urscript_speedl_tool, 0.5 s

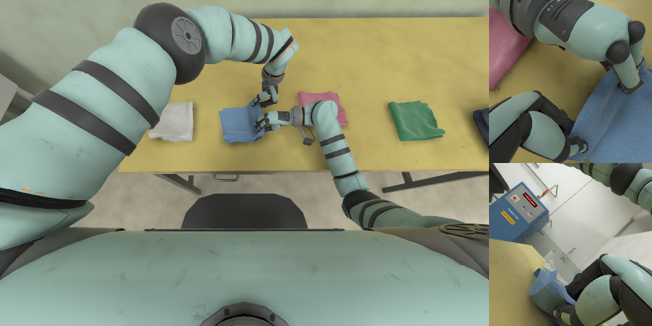R 43 492 288, -66 75 0, -75 -66 0, 0, tips 13 23 103, 17 35 103, 4 35 104. L 43 492 383, -66 75 0, -75 -66 0, 0, tips 13 -27 105, 18 -39 105, 3 -39 105. Base. Head 0 63. Camera 1324, 0 95 32, 100 0 0

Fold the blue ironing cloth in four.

speedl(in_tool([0.000, -0.030, -0.011, -0.01, 0.00, 0.00]), a=5) # right
rq_move(255) # right
set_thumb([0.000, 0.000, 0.000]) # right
set_index([0.000, 0.000, 0.000]) # right
set_middle([0.000, 0.000, 0.000]) # right
speedl(in_tool([-0.001, -0.028, -0.012, -0.02, -0.01, 0.00]), a=5) # left
rq_move(255) # left
set_thumb([0.000, 0.000, 0.000]) # left
set_index([0.000, 0.000, 0.000]) # left
set_middle([0.000, 0.000, 0.000]) # left
set_base([0.000, 0.000, 0.000])
set_head([0.00, 0.00])
